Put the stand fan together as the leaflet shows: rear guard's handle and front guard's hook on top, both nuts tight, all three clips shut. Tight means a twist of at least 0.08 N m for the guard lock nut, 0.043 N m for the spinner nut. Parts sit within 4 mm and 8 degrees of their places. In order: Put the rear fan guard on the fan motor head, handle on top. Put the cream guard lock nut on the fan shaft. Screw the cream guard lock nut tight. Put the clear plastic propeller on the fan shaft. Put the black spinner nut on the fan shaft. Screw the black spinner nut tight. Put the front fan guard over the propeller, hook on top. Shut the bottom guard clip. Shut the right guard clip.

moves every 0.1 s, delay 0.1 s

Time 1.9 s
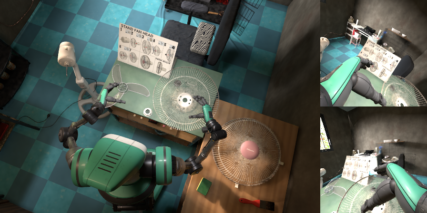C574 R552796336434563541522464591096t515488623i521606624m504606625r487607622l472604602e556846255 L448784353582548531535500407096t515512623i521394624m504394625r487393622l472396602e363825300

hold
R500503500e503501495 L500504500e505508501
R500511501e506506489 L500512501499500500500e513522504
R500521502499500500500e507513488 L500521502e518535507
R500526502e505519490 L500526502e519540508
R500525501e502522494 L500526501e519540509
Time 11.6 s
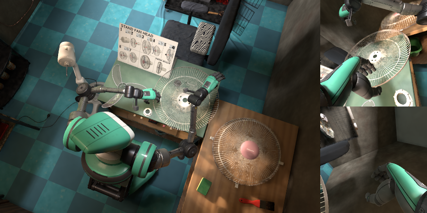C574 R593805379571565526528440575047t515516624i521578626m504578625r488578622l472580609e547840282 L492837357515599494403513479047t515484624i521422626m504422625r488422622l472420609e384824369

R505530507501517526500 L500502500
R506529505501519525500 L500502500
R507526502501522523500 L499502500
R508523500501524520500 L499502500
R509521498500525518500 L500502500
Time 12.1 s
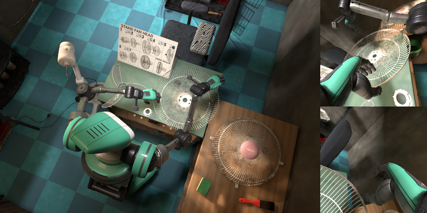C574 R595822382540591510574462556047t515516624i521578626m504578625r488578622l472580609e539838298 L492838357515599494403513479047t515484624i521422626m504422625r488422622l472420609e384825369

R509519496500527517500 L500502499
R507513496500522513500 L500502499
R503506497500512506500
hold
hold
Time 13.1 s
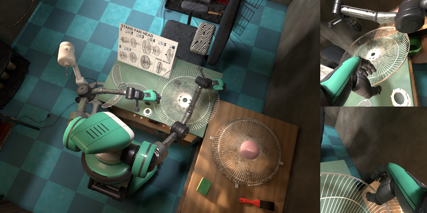C574 R599836380516599497596485522039t515519624i521573626m504574625r488574622l472576609e535832308 L493844356514599493403512477039t515481624i521427626m504426625r488425622l472425609e384827368

R506521499t500504500i500494500m500495500r500495500l500495500 L503519498t500496500i500506500m500505500r500505500l500505500
R503518499499500500500t500504500i500494500m500495500r500495500l500495500 L502515498t500496500i500506500m500505500r500505500l500505500
R502516499t500504500i500494500m500495500r500495500l500495500 L502514498t500496500i500506500m500505500r500505500l500505500
R502514499t500504500i500494500m500495500r500495500l500495500 L502514499t500495500i500506500m500505500r500505500l500505500
R502509499t500505500i500494500m500495500r500494500l500495500 L501508499t500495500i500506500m500505500r500505500l500505500
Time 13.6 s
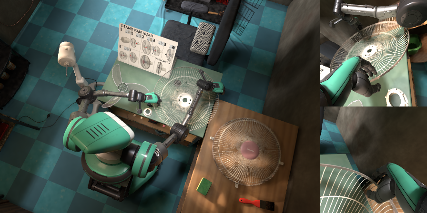C574 R602847379516599494596486523025t515525624i521564626m504566625r488567622l472569609e535835306 L494854355513599491403510476025t515475624i521436626m504433625r488433622l472433609e384832366

Rt500505500i500494500m500495500r500494500l500495500 Lt500495500i500506500m500505500r500505500l500505500
Rt500499500i500493500m500495500r500494500l500495500 Lt500495500i500506500m500499500r500505500l500505500
R500500500t500499500i500493500m500495500r500494500l501495500 Lt500495500i500507499m500500499r500505500l500505500
Ri500494500m500495500r500494500l501495500 Lt500495500i500502499m500499499r500501499l500505500
Rm500494500r500494500l500495500 Lt499495500r500500499l500505500
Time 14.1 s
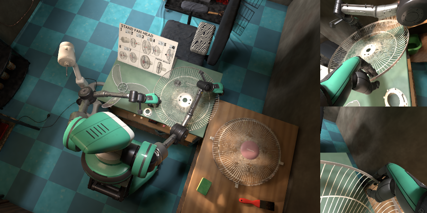C574 R602849379516599494596486523014t515527625i521554626m504558626r488558622l472561609e535836305 L495856355513599492403511476012t516467625i521444626m504436625r487439622l472441609e384833366

Rm500494500r500495500l500495500 Lt499495500l500505500
Rt500508498i500495498m500499499r500495500l500494500 Lt500495500
Rt502521494i499489496m500497498r500495499l500493500 Lt500495500l501500500
Rt503533488i498484493m500495496l501498499 Lt500497499i500502500l501497500
Rt504537485i498483492m500494496r501495497l502497499 L500500500t502486494i499508497m500504499r500502499
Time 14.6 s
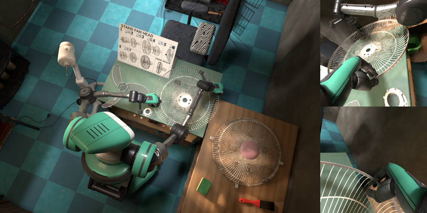C574 R602849379515599494596486523008t515527624i521549625m504552625r487550622l472553610e535836306 L495856355513599492403511476006t515461625i521444625m504436625r487439622l472446610e384833366

Rt504537484i497483491m501494497l502496499 Lt503475488i499514494m500507498r500503499
Rm501495498r501494497l501497499 Lt503479490m500505498l500500499
Rt504535485r501495497l502496498 Lt503478489m500504498
Rr501494497l502495498 Lt503475488i499515494m500505498r501504499l500501500
Lt504472486i499516493m500505498
Ri497483492l502496499 Lt504470485i499517492m500506498
Lt504470484l500501500
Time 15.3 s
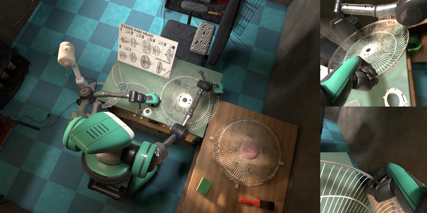C574 R602849379514599494596488523003t515531624i522548625m505549623r487550622l472554610e535836306 L495856355513599492403511477001t515459624i521445625m504439624r488439621l473444609e384833366

R500499500 L500498500
R500489500 L500489500e502492504
R500478500 L500478500
R500470499501500497500 L500471499
R499469499502500497500 L499470498500500500500
R497466499504501496500 L497472499503500499500
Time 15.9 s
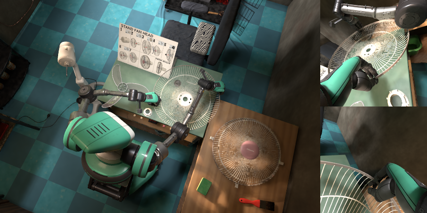C574 R602842379514599494596488524002t515531624i521548625m505549623r487550622l472553610e535832307 L495849355513599492403511476001t515459624i522446625m504439624r488440621l473445609e385829368

R494462499507501495500 L494475500506500498500
R490455498512500493500e504501495 L491479502511499497500
R486451496515500492500t504533486r502492496l502494498 L489482503515499495500
R484449495517500491500 L489484504517498494500
R483450494518500491500 L489486506517498495500
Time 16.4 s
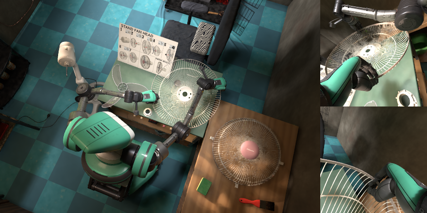C574 R599821380519597512595478521002t516531624i521548625m505549623r487550622l472554610e537831307 L492838357519598510404521479001t515459624i522447625m504440624r488440621l473445609e383824369

R483452494518501492500 L489487509517499495500
R483453494519501492500 L490487510517499494500
R482455494520501492500 L490489513518498494500
R481458494520500492500 L490492516519498494500
R481463496520500492500 L491495521520499494500e479500497
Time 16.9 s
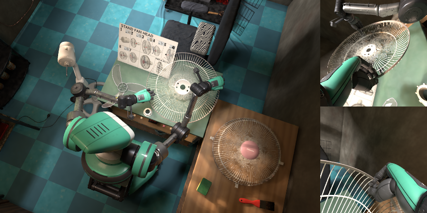C574 R590795379530585544591461512002t515531624i521548625m505549623r487549622l472553610e536833306 L487831363529586541408537486000t515459624i522447624m504440624r488440621l473444609e375823369

R481467498521501492500e495510498 L491497525520499494500e478502495
R480472500521501492500 L491498530520498494500e477506493
R479474500522501492500 L491499533520498494500e478509491
R479477501522501493500 L492499535520498493500e479510490
R479479501522501493500i498484492m500495497l502495498 L492498536520498493500e481510489
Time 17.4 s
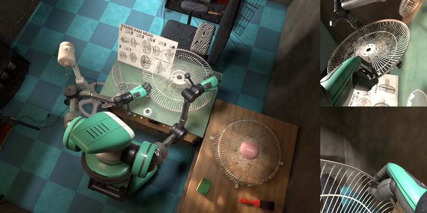C574 R580778379538559572585448497002t515531624i521548625m505549623r487549622l472553610e533838306 L482829378537561570413550501000t515459624i522447624m504440624r488440621l473444609e362826366

R480481501522500493500 L492497538520498493500e485511489
R481483500521500494500 L493496536519498494500e489513490
R488490500514501496500 L495498522512498496500e495510494
Ri497486493r502494497 Le498504498
R500498499 L500499500
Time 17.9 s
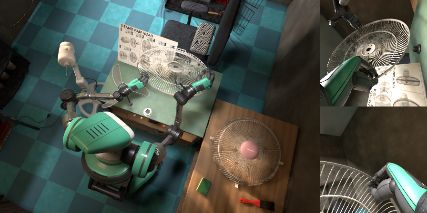C574 R570768381541528587580443481001t515531624i522547624m505548623r487549622l472552610e527845305 L479827397540531586419556518000t515459624i522447624m504440624r488440621l473444609e355831361

Lt506469484r500504498
R500499499502502501500
B499504502
R500499499502502501500 B497510506
B494516511
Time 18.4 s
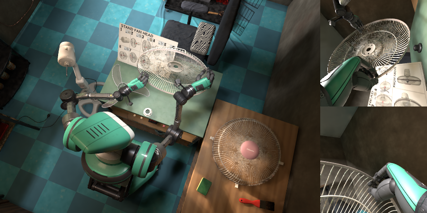C574 R570768381541527587580443480001t515531624i522547624m505548623r488549622l473552610e526845305 L479827397540531586419556518000t515459624i522447624m504440624r488440621l473444609e355831361

B492523515
L497499499 B490530519
B487535523
B485540527
B483545529
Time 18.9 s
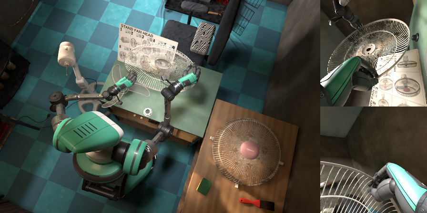C574 R548768390535527590581443485001t515531624i522547624m505548623r488549622l473553610e509845311 L456827400535531589418556513000t515459624i522447624m504440624r488440621l473444609e334831356

B482549532
B481552535
B480554536
Rt506533486i497487494m500495497r501495497l502494498 L499499499500500500500 B478556537
R500498498 B478557538
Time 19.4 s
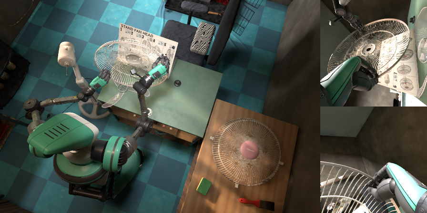C574 R503768403524527593582443495001t515531624i522547624m505548623r488549622l473553610e474845320 L411827402524531592417556503000t515459624i522447624m504440624r488440621l473444609e296831343

R499497498502502500500 B479557538
R500498499 Li498515493r500502499 B479556537
B479554536
B481552534
B482549532
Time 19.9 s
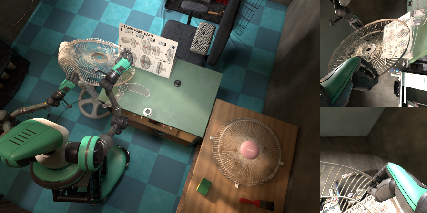C574 R451768410512527596582443506002t515531624i522547625m504548623r488549621l473552610e434845324 L359827397511531595418556492000t516459624i523447624m504440624r488441620l473444609e253831323

B484544529
B485539526
B488534522
B490528518
B492522515
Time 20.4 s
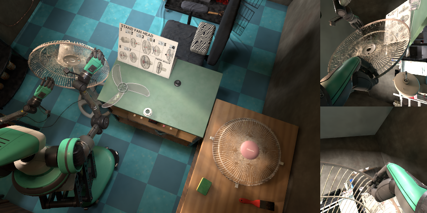C574 R411767411502527596581443514002t515531624i522547625m504548623r488549621l473552610e403845324 L321827388501531595419556483000t516459624i524447624m504440624r488441620l473444609e223831304

B494515510
Rt507534486r501496498 Li496516493m501504499r500501500l501501499 B498508505
hold
hold
hold
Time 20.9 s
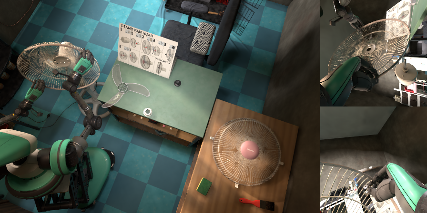C574 R399767411499526596580443517002t515531624i522547625m504548623r488549621l473552610e393845324 L309827385498530595419556481000t516459624i522447625m505440624r488441620l474445608e215831298

hold
Ll499499500
hold
Rt508534485r500497498l503494497
hold
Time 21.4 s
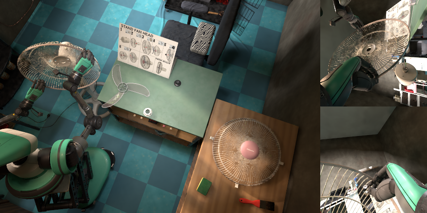C574 R399767411499526596580443517002t515531624i522547625m504548623r488549621l473552610e393845324 L310827385498531595419556481000t516459624i522447625m505440624r488441620l474444608e215831298

hold
R492519493502501501500 L491518494
R485540488 L483538489501499501500
R481550486502501501500 L479548486
R481548486503501502500e494534464 L479546486501499501500e491516469
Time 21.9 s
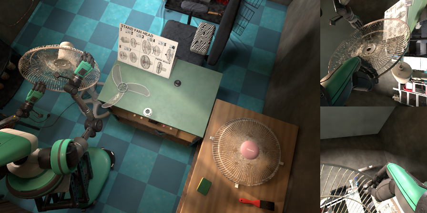C574 R396776409498526596580443517002t515531624i522547625m504548623r488549621l473552609e393852318 L307835383498530595419556481000t516459624i522447625m505440624r488441620l473444608e213835292

R482548487 L480547486501498501500e493513471
R484548488502502502500 L481546488501498501500e496513474
R488546491502502502500 L486544491e500513480
R493544495 L490543495500499501500e504513487
R497540498 L496540498e508513493
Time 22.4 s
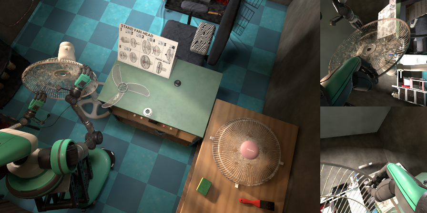C574 R387802402496524597581444517002t515531624i522547625m504548623r488549621l473552609e390868298 L297859376497528596419555481000t516458624i522446625m505440624r488441620l473444608e210843278

R500537501 L498538501t505470484i497518491e510513498
R499528508e501504489 L498529507e510511503
R498520516e502499502 L497520515e509508508
R497510522t509534485i498488494r500498499l501495498e502495513 L496510522e509504512
R496505526 L495505525i495519490e509502514
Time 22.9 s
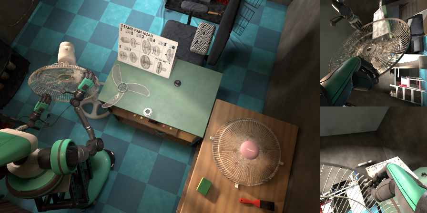C574 R385819405496524597581444517002t515531624i522547625m504548623r488549621l473552609e392871289 L295877379496528596418554481000t517459624i525447625m505440624r488441620l473444608e215849277

R496502527 L495502527
R496501525i502490496m500495496r501497499l502494498 L495501526
R497500515 L496500516i500517492r500501500
L498499506
Ri502488495m501495497l502494497 L500498500t508470484i502516493m500503499
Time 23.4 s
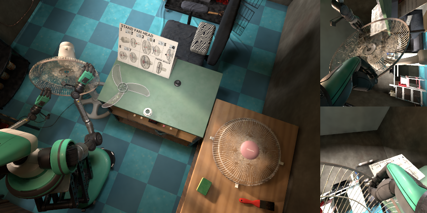C574 R383821418497524597581443517001t515532624i518548625m504548623r488549621l472551609e389868298 L293879391496529596418554481000t513458623i518446625m505441624r488442620l473444608e219850284

hold
hold
Li498518491m499502499r500501500
R498500505502501501500i494488494 L500502505501499499500
R493502514504500500500 L499509514503498498500
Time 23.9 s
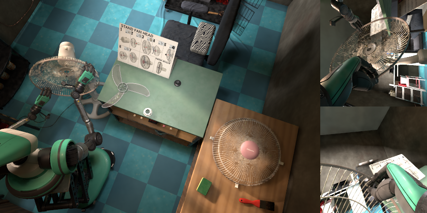C574 R383821417496524597581443517001t516531624i526546624m504547622r488548621l473551609e390868298 L293879391496529596418554481000t516459624i523447625m505441623r488442620l473444608e219850284

R491503521505500500500 L498511521503497498500
R492503522i499490496 L497508522502498499500i495519491r500501500
R495501518502501501500e498493514 L497503518
R497499512e504493511 L499500512
R500498507 L501498508i498518491m501501500r500502500
